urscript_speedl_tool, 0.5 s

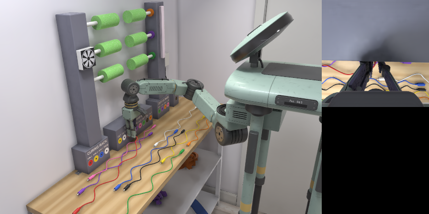R -163 689 1262, -2 100 2, 47 0 88, 12. Base. Camera 753, -1 40 92, 100 3 0

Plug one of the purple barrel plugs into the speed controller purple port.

speedl(in_tool([-0.017, 0.001, -0.019, 0.00, -0.02, 0.00]), a=5)
rq_move(213)
set_base([0.000, 0.000, 0.000])
